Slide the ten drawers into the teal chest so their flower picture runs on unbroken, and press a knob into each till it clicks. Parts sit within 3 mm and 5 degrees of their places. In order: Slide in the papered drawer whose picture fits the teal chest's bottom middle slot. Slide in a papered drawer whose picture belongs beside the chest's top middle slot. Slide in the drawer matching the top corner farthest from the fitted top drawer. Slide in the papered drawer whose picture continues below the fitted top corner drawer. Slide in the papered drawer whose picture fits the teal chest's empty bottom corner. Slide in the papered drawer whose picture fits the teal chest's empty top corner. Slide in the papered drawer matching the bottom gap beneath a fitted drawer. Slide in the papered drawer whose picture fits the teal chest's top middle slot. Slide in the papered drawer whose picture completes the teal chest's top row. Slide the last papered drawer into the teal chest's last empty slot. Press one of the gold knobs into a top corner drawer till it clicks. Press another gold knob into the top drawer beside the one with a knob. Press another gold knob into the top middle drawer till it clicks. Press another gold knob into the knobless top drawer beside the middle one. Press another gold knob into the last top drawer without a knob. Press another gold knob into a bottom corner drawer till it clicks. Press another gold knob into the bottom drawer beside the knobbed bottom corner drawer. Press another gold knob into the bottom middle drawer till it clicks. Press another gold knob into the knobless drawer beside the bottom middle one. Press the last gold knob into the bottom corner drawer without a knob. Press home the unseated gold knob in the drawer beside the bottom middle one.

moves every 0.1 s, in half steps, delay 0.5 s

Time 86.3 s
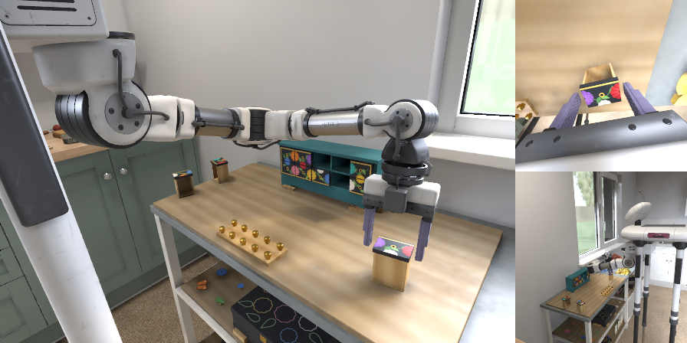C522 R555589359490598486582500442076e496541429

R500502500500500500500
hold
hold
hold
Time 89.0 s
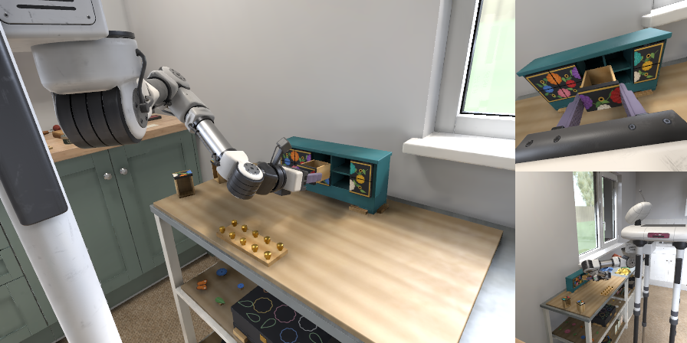C522 R529577434569524568570501429059e438515452

R502502504502500498500
R503502508
R505502510
R507500510
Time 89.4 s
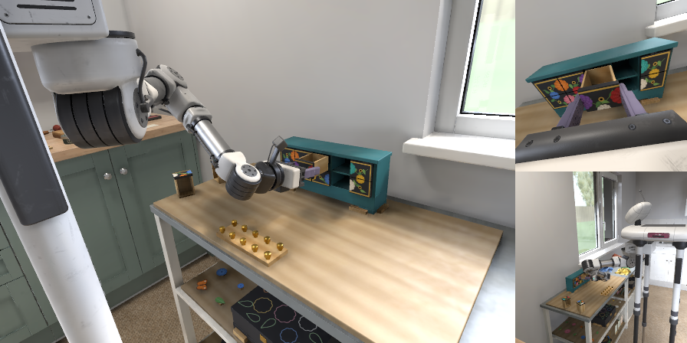C522 R529575436570518569570500429059e437514452

R509500507
R509500507
R509500507
hold
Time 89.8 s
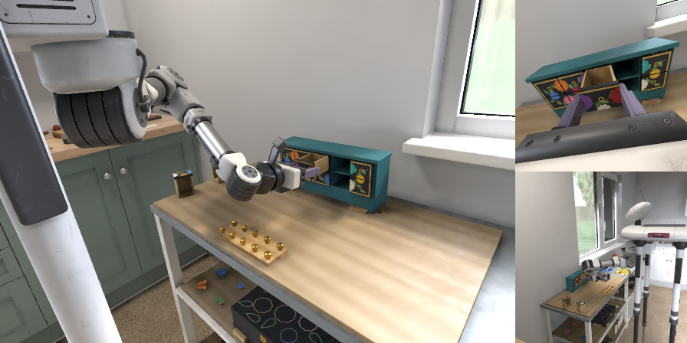C522 R530575438570517569570500429059e437514452

hold
hold
hold
hold
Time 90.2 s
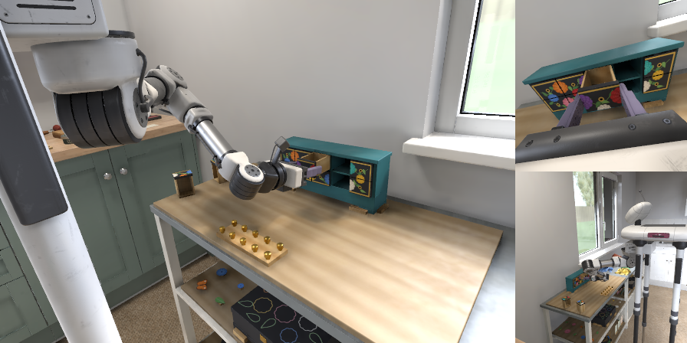C522 R531575439570517569570500429059e437514452

R500498498
hold
R500498498
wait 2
R509498507
R517498517e512492499
R526498524
R530498528
R526496522
